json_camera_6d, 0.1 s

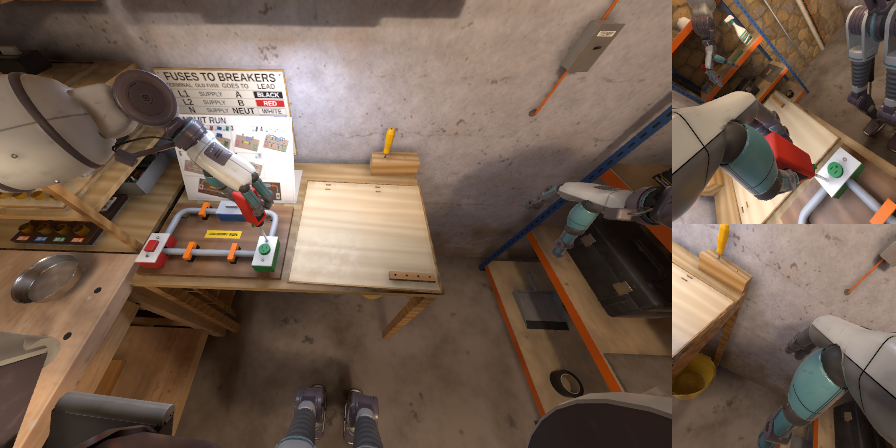R 527 4 562, 0 58 81, 9 -81 58, 119, tips 21 -14 152, 30 130 154, 6 130 155. L -211 -51 547, 4 49 87, -94 -29 20, 36, tips 22 -30 153, 34 -84 154, 9 -88 154. Base. Head 6 54. Camera 1520, 0 -58 -81
{"right": {"position": [0.527, 0.004, 0.562], "rotation": [-0.996, -0.072, 0.052, 0.089, -0.812, 0.577], "gripper": 0.119, "thumb": [0.021, -0.014, 0.152], "index": [0.030, 0.130, 0.154], "middle": [0.006, 0.130, 0.155]}, "left": {"position": [-0.211, -0.051, 0.547], "rotation": [-0.345, 0.824, -0.449, -0.938, -0.285, 0.198], "gripper": 0.036, "thumb": [0.022, -0.030, 0.153], "index": [0.034, -0.084, 0.154], "middle": [0.009, -0.088, 0.154]}, "base": [0.000, 0.000, 0.000], "head": [0.099, 0.950]}

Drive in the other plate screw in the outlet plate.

{"right": {"position": [0.527, 0.004, 0.561], "rotation": [-0.996, -0.072, 0.052, 0.089, -0.812, 0.577], "gripper": 0.119, "thumb": [0.021, -0.014, 0.152], "index": [0.030, 0.130, 0.154], "middle": [0.006, 0.130, 0.155]}, "left": {"position": [-0.211, -0.050, 0.545], "rotation": [-0.345, 0.825, -0.448, -0.938, -0.284, 0.200], "gripper": 0.021, "thumb": [0.027, -0.069, 0.139], "index": [0.031, -0.063, 0.147], "middle": [0.008, -0.071, 0.148]}, "base": [0.000, 0.000, 0.000], "head": [0.102, 0.949]}
